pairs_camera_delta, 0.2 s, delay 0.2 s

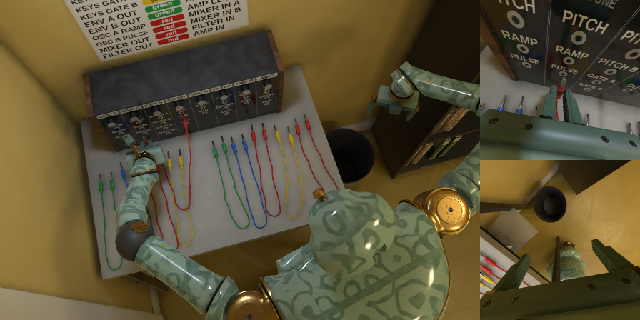R 476 -150 1428, 6 36 93, 97 20 -14, 110. L -306 -51 1469, -14 -45 88, 97 -26 2, 13. Base. Camera 2227, -6 -36 -93

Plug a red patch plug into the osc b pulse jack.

R: position x=+0 y=+0 z=+0 | L: position x=+6 y=+21 z=-11 rotation rx=+0.1 ry=+0.1 rz=+0.1 grip=-13 | base forward=+0 left=+0 turn_left=+0.0
